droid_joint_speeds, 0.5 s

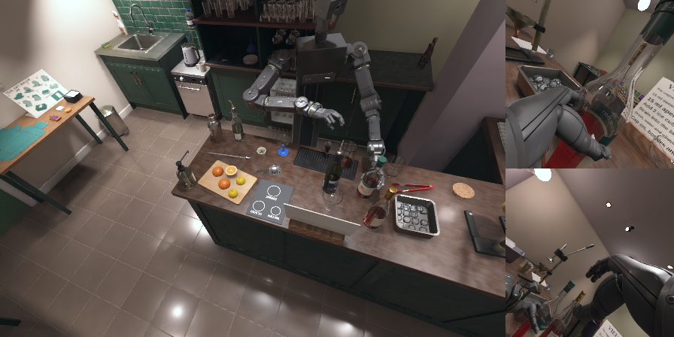R joints 68 43 -73 113 6 -24 68, 577 7 342, 57 55 -61, 42 44 79, 50, tips 13 7 104, 20 70 105, 5 71 105, -8 34 56, -17 33 50. L joints 46 15 -34 48 22 -12 90, 775 161 128, 61 -71 -34, -76 -65 2, 70, tips 13 4 104, 17 -83 106, 4 -74 107, -12 -75 103, -23 -79 90. Torso joints 924. Base. Camera 1430 -316 1141, -61 -8 -79, 0 99 -10

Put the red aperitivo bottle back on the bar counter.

[0.00, 0.00, 0.00, 0.00, 0.00, 0.00, 0.00, 0.37, 0.000, 0.000, 0.000, 0.000, 0.000, 0.000, 0.000, 0.000, 0.000, 0.000, 0.000, 0.000, 0.000, 0.000, 0.000, 0.03, -0.03, -0.06, -0.16, 0.06, 0.15, -0.02, 0.31, 0.000, 0.000, 0.000, 0.000, 0.000, 0.000, 0.000, 0.000, 0.000, 0.000, 0.000, 0.000, 0.000, 0.000, 0.000, 0.000, 0.000, 0.000, 0.000]
